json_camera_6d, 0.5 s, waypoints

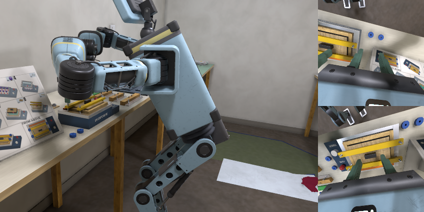R -333 -62 1207, -6 95 30, -32 27 -91, 55. L -353 -32 1050, -7 95 30, -32 26 -91, 46. Base. Camera 1250, 6 -95 -29
{"right": {"position": [-0.333, -0.062, 1.207], "rotation": [0.946, 0.149, -0.287, -0.318, 0.270, -0.909], "gripper": 0.055}, "left": {"position": [-0.353, -0.032, 1.050], "rotation": [0.944, 0.158, -0.288, -0.322, 0.263, -0.909], "gripper": 0.046}, "base": [0.000, 0.000, 0.000]}

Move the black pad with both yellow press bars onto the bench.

{"right": {"position": [-0.339, -0.026, 1.222], "rotation": [0.947, 0.149, -0.286, -0.317, 0.270, -0.909], "gripper": 0.055}, "left": {"position": [-0.352, -0.032, 1.050], "rotation": [0.945, 0.158, -0.288, -0.321, 0.264, -0.910], "gripper": 0.046}, "base": [0.000, 0.000, 0.000]}
